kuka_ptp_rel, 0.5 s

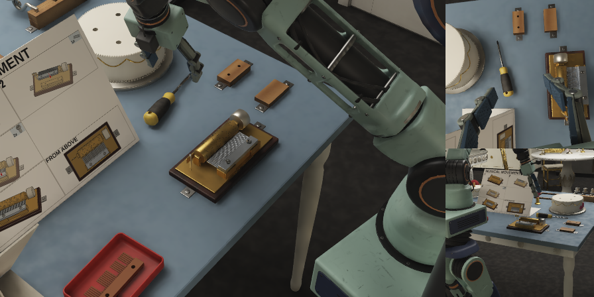R joints -33 50 -36 83 9 47 70, 640 14 963, 15 -32 -94, -91 -41 -1, 90. Torso joints 405. Base. Camera -241 629 1859, 52 -44 -73, -64 -77 1

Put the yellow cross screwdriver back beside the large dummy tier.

END
